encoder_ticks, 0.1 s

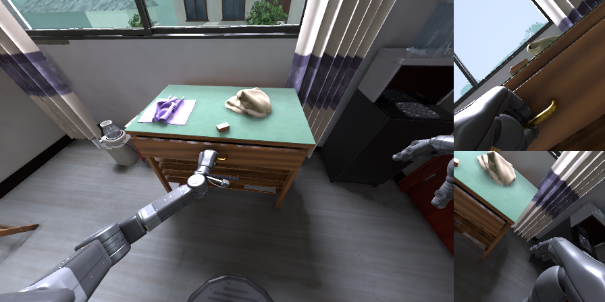R joints 77 88 -40 127 82 -83 39, 419 -365 348, 0 0 -100, 100 -1 0, 96, tips 15 -12 123, 21 106 124, 4 106 125, -13 107 122, -28 104 102. L joints 39 28 -51 85 -40 -39 84, 663 163 57, 68 0 -74, -74 2 -68, 0, tips 17 -38 122, 21 -48 123, 6 -47 122, -11 -52 119, -27 -53 110. Torso joints 170. Base. Head 9 36. Camera 172 12 636, 68 12 -72, 15 -99 -3
2921,3049,1594,3493,2980,1107,2491,96,15,-12,123,21,106,124,4,106,125,-13,107,122,-28,104,102,2494,2370,1469,3018,1594,1600,3006,0,17,-38,122,21,-48,123,6,-47,122,-11,-52,119,-27,-53,110,170,0,0,2048,2146,2453

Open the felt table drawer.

2920,3050,1593,3493,2980,1108,2491,96,15,-12,123,21,106,124,4,106,125,-13,107,122,-28,104,102,2505,2363,1474,3007,1599,1605,3006,0,21,-76,100,19,-31,113,5,-42,119,-12,-51,119,-27,-50,108,170,0,0,2048,2146,2453
